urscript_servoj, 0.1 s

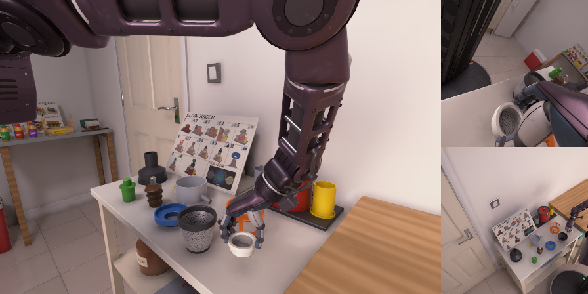R joints 52 93 -106 95 144 -44 -126, 223 -398 68, 0 -1 -100, 11 99 -1, 52, tips 13 7 104, 18 71 105, 3 72 105, -10 67 102, -23 68 92. Torso joints 714. Base. Camera -184 -457 367, 94 24 -24, 24 -97 -2
servoj([0.9002, 1.6240, -1.8565, 1.6537, 2.5047, -0.7762, -2.1953])
rq_move(91)
set_thumb([0.013, 0.007, 0.104])
set_index([0.018, 0.071, 0.105])
set_middle([0.003, 0.072, 0.105])
set_ring([-0.010, 0.067, 0.102])
set_little([-0.023, 0.068, 0.092])
set_torso([0.714])
set_base([0.000, 0.000, 0.0000])

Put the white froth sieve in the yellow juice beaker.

servoj([0.9237, 1.6943, -1.8044, 1.6812, 2.5276, -0.7821, -2.0634])
rq_move(137)
set_thumb([0.013, 0.026, 0.102])
set_index([0.018, 0.060, 0.104])
set_middle([0.004, 0.065, 0.104])
set_ring([-0.010, 0.065, 0.102])
